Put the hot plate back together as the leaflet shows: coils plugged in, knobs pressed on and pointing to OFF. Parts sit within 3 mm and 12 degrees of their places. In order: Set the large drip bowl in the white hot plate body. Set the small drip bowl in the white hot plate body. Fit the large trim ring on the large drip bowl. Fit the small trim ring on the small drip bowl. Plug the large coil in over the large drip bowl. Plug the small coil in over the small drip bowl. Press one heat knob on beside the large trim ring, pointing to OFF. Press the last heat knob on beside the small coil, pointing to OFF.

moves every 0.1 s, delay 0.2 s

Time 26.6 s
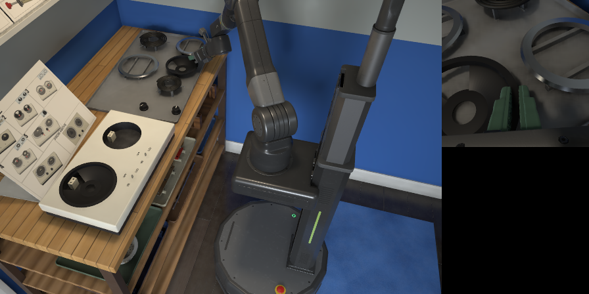C548 R464744616437558551563500578008e522631536

R496460484
R494463478
R494472479
R496483485
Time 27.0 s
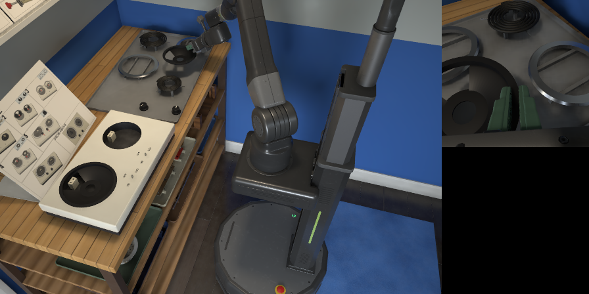C548 R463729613437559551563500578008e522620525

R499493492
R501499497
hold
hold
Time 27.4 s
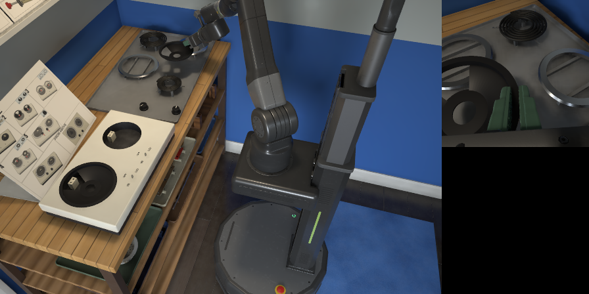C548 R461720607437559551563500578008e523614516

R500500489499501500500
R498498478498503501500
R496495466498505501500
R494496456497506500500
